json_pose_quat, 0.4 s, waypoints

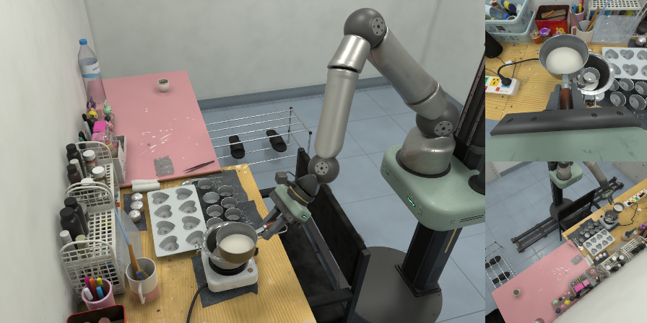R 611 162 190, 70 12 -71, 17 -99 0, 19. Base. Camera 858 872 1011, -20 -76 -62, -97 26 0
{"arm": {"position": [0.611, 0.162, 0.190], "rotation": [0.034, -0.920, -0.079, -0.382], "gripper": 0.019}, "base": [0.000, 0.000, 0.000]}

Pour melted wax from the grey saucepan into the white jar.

{"arm": {"rotation": [0.035, -0.919, -0.079, -0.385], "gripper": 0.000}, "base": [0.000, -0.100, 0.000]}
